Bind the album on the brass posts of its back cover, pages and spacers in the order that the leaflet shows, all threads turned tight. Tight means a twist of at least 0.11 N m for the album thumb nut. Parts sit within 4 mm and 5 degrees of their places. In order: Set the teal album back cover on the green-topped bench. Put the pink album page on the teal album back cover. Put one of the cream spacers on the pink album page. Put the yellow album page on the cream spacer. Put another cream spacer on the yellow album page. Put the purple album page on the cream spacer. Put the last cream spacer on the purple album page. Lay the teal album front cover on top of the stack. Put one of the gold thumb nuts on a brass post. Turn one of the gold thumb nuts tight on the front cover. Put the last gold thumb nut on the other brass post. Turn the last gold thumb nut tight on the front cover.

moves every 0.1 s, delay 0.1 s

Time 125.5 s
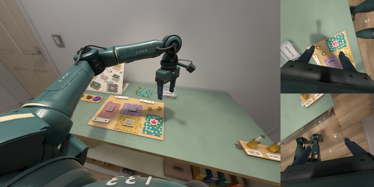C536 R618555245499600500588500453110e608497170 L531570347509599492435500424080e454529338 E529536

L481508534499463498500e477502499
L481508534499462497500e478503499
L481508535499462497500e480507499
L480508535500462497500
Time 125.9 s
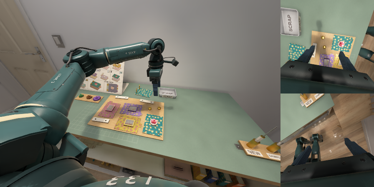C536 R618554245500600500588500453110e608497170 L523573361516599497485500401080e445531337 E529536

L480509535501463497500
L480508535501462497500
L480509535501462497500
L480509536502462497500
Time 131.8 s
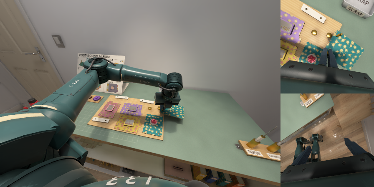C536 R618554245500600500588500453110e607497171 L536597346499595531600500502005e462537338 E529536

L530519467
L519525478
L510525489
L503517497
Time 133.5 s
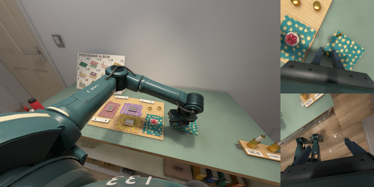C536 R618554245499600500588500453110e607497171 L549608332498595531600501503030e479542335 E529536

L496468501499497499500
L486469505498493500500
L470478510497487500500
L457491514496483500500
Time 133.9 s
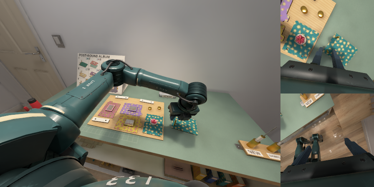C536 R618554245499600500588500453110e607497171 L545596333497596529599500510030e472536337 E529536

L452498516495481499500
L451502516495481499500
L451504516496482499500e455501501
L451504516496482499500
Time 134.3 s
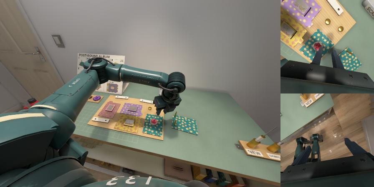C536 R618554245499600500588501453110e607497170 L525595339492597521593499537030e453537339 E529536

L452503516496481499500
L452503516496481498500
L452503516496482498500
L453503515496482498500
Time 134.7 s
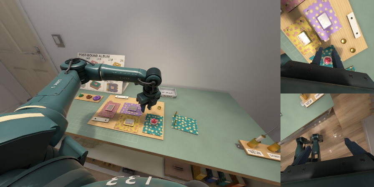C536 R618553246499600500588501453110e607497170 L504596346490599513580500560030e432539335 E529536

L453503515497482498500
L453503516497481497500e458501481
L453503517497481497500e460500479
L453503517498482497500
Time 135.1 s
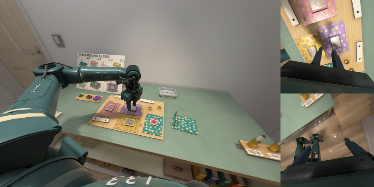C536 R618553245499600500588500453110e607496170 L484597352492600506561500579030e415539327 E529536

L453504516498482497500
L454503516498482497500
L455503516498482497500
L461502514499484497500
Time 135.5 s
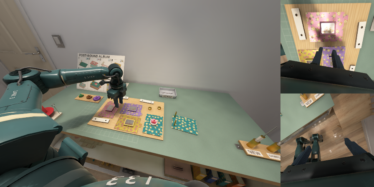C536 R618554245499600500588500453110e608497170 L465599359496600501538500593030e402542318 E529536

L468501512499487497500
L478501508500492498500
L488501505500496499500
L495501502500498500500
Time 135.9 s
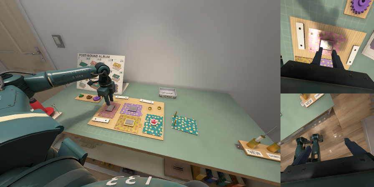C536 R618554246499600500588500453110e608497171 L453600363500600500522500597030e397542313 E529536

hold
hold
hold
L500503499500500500540
L501508498500499500540
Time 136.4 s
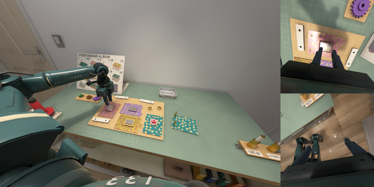C536 R618554245499600500588500453110e607497171 L452600363500600500521500598030e397543313 E529536

L501512497500499500540
L502514497
L501515498
L501514499
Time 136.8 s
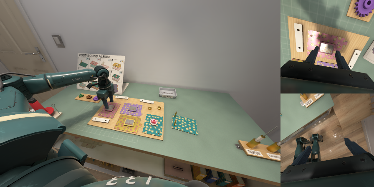C536 R618554245499600500588500453110e607497171 L452605362500600500520500598059e397543312 E529536

L500512499
L500510499500499500500
L500507500
hold
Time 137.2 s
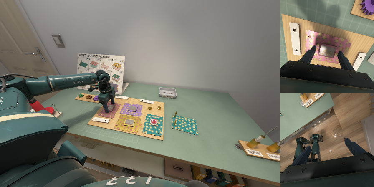C536 R618554245500600500588500453110e607497171 L453610362500600500520500598072e397544313 E529536

L500501500
hold
hold
L500500500500500500460
L500500500500500500460
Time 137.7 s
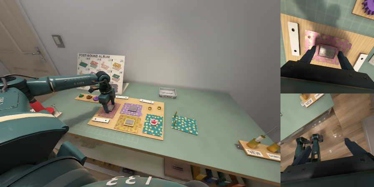C536 R618554245499600500588500453110e607497171 L453611362500600500520500598072e397544313 E529536

L500500500500500500460
L500500500500500500460
L500500500500500500490
L500500500500500500490
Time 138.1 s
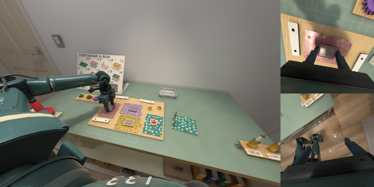C536 R618554245499600500588500453110e607497171 L453611362500600500520500598055e397544313 E529536

L500496500500500500490
L500488500
L504477500500502500500
L510469498500504500500
L521470494500508500500
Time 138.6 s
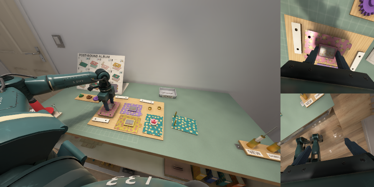C536 R618554245500600500588500453110e608497170 L453606362500600500520500598055e397544313 E529536

Re500500499 L534480490500514500500e516493516
L545491488500518500500e523493522
L549497488500520500500
L548500487500520500500
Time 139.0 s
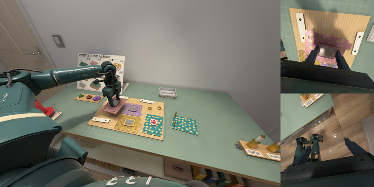C536 R618554246500600500588500453110e608497171 L469597358500600500541500591055e406541321 E529536

L548500487500520500500
L549500487500519500500
L549500488500519500500
L548500488500519499500e538497518
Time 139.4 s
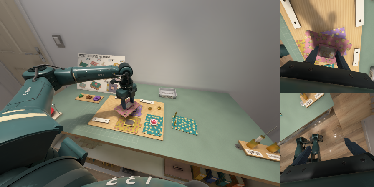C536 R618555245500600500588500453110e608497171 L489597353499600500565500576055e421541331 E529536

L548500487500520499500e540496516
L548500487500520499500e542497514
L549500487500519500500
L549500488500519500500
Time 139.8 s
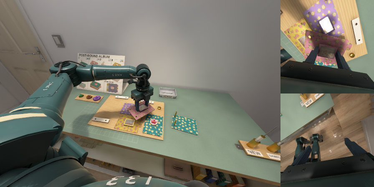C536 R618554245499600500588500453110e608497171 L510597348500600500584500554055e438539337 E529536

L549500487500519500500
L548500487500520499500
L548500487500520499500
L548500487500519499500
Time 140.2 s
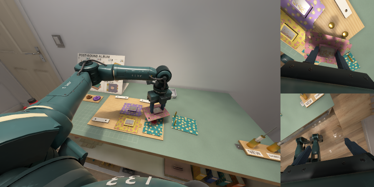C536 R618554245500600500588500453110e607497170 L530597342499600500596500528055e458540339 E529536

L548500487500519500500
L548500487500519500500
L549500488500519499500
L548500488500519499500
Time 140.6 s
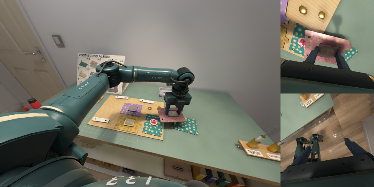C536 R618554245500600500588500453110e607497171 L551597337499600500600501500055e479541335 E529536

L547500488500519499500
L541499489500517499500
L533499491501513499500
L522500495501509499500
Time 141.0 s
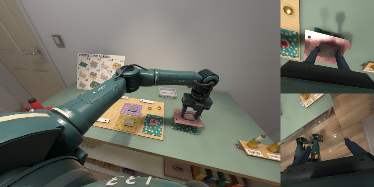C536 R618554245500600500588500453110e607497171 L569597332499600499597500475055e496541327 E529536

L513500498500505500500
L506500500500502500500
hold
hold
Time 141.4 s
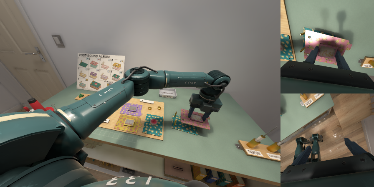C536 R618554245500600500588500453110e607497171 L574597332500600500595500468055e500541325 E529536

L499500500
hold
hold
hold
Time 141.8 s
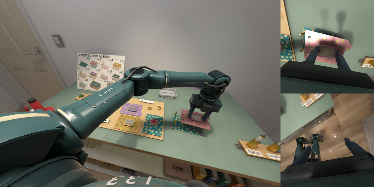C536 R618554245499600500588500453110e607497171 L574597331500600500595500468055e499541325 E529536

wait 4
L496500501
L491500502
L487501504
L486502504
L487503503
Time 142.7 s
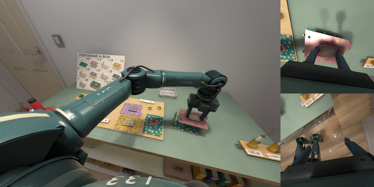C536 R618554245499600500588500453110e607497170 L570597333500600500595500468055e494541328 E529536

L489504503
L493504502
L497505501
L500505500
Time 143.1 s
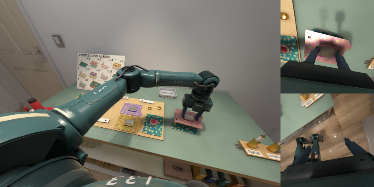C536 R618554246499600500588500453110e608497171 L566599333500600500595500468055e491542330 E529536

L500505500
L500506500
L500507500
L500510500
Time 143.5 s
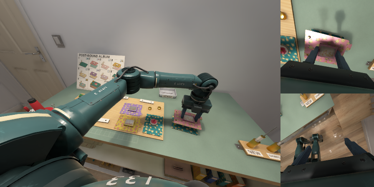C536 R618554245499600500588500453110e607497171 L566601334500600500595500468055e492544330 E529536

L500513500
L500514500
L500514499
L500513499
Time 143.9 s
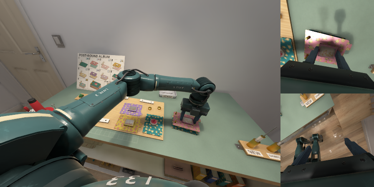C536 R618554246499600500588500453110e607497171 L566607334500600500595500468055e492546330 E529536

L500511500
L500508500
L500505500
hold
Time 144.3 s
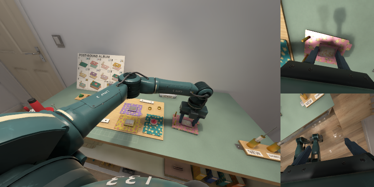C536 R618554245500600500588500453110e607497171 L566611333500600500595500468055e492548330 E529536

hold
L500501500500500500513
hold
hold
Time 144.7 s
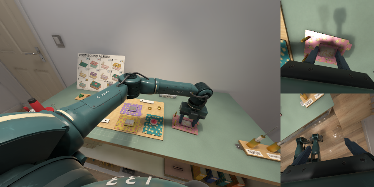C536 R618554245500600500588500453110e607497171 L566611333500600501595501468055e492548330 E529536

hold
L500498500
L500492500
L500483500
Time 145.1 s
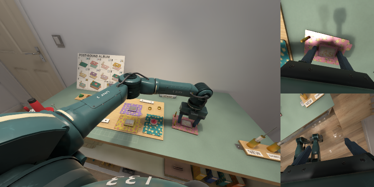C536 R618554245499600500588500453110e607497171 L566611333500600500595501468068e492548330 E529536

L499472500500502500500
L495465501500504500500
L479469502500510500500
L462479502499515500500
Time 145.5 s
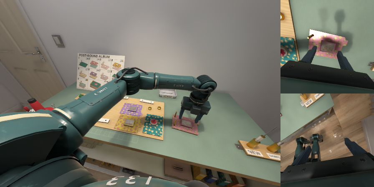C536 R618554245499600500588500453110e607497170 L565599334500600501593500464068e488541332 E529536

L450491503499517500500
L446499503500518500500
L444503503500518500500
L444504503499518501500e446497507
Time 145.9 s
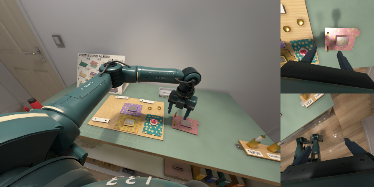C536 R618554245499600500588501453110e608497170 L544595334501600501581500442068e466540338 E529536

L444504503499518501500e447497503
L444503502499518501500e446500499
L444503503500518500500
L444504503500518500500
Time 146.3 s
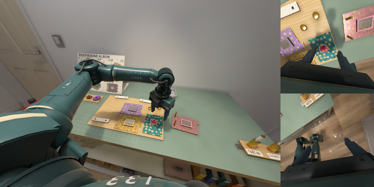C536 R618554245499600500588501453110e607498170 L521596335500600500564500423068e442540338 E529536

L445503503499518501500
L445503502499517501500
L445504503500517501500
L445503503500518500500
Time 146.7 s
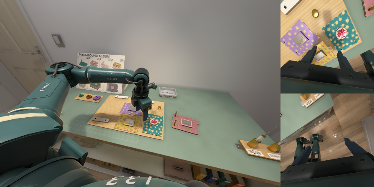C536 R618553246499600500588501453110e607497171 L497597336500600500542500409068e420541330 E529536

L445503503499518500500
L445503503499518500500e453500465
L445503503500518501500e457499462
L445503503500518501500
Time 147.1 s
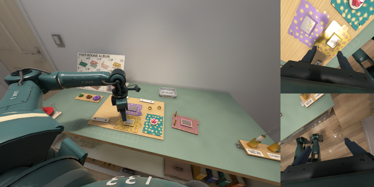C536 R618553245499600500588500453110e607497170 L477598337501600500521500402068e404542320 E529536

L447504503500517501500
L450503503500516500500
L458502502500514500500
L468501501500511500500
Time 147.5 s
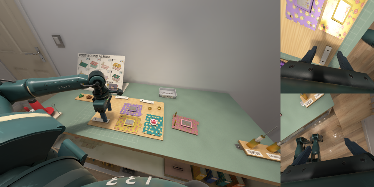C536 R618554245499600500588500453110e608497170 L452601338501600500493500400068e387543298 E529536

L481501501500507501500
L490501501
hold
L499500500500500500500
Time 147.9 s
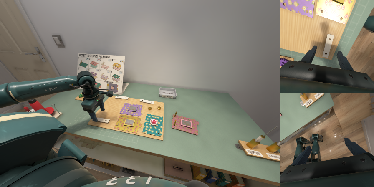C536 R618554246499600500588500453110e608497171 L445601339500600500485500401068e385543294 E529536

hold
hold
L500504500500500500472
L500508499
L501511499
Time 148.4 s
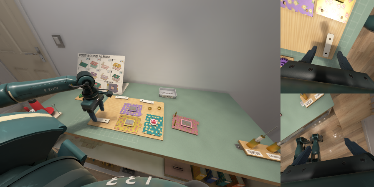C536 R618554245499600500588500453110e608497171 L445602338500600500485500401061e385543294 E529536

L501513499
L500514499
L500514499
L500512500
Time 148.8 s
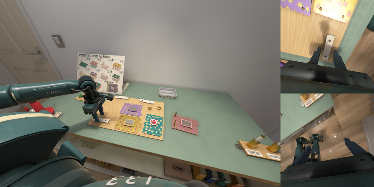C536 R618554245500600500588500453110e608497170 L445608338500600500485500401040e385543294 E529536

L500510500
L500506500
L500503500
L500501500
